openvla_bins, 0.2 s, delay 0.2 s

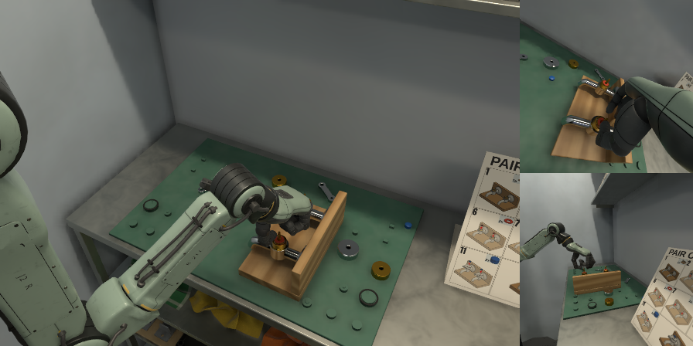R 43 130 937, 3 75 67, 70 -49 52, 10, tips 23 36 129, 23 77 130, 8 52 89, -13 48 80. Base. Camera 841, -3 -75 -66

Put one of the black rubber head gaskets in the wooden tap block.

147 130 117 128 130 130 36 128 124 129 128 133 128 128 128 128 128 128 128 128 128 128
